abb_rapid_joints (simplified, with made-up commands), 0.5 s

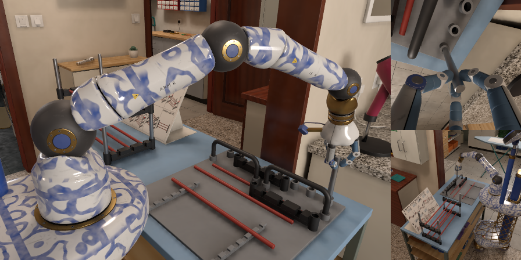R joints 25 59 2 54 7 52 -29, 696 -260 953, 30 0 -95, 95 0 30, 10, tips 0 -13 145, 12 7 146, -11 6 146. Torso joints 580. Base. Camera -104 -541 1366, 62 68 -40, 75 -67 2
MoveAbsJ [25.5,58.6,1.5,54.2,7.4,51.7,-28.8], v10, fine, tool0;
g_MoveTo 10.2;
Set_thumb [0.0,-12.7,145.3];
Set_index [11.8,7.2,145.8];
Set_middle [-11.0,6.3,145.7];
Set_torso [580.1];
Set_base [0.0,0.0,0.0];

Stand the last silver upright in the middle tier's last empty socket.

MoveAbsJ [25.4,57.0,1.4,52.8,7.3,54.7,-28.3], v50, fine, tool0;
g_MoveTo 11.0;
Set_thumb [0.0,7.3,133.3];
Set_index [-14.3,-8.8,125.7];
Set_middle [15.0,-8.7,125.7];
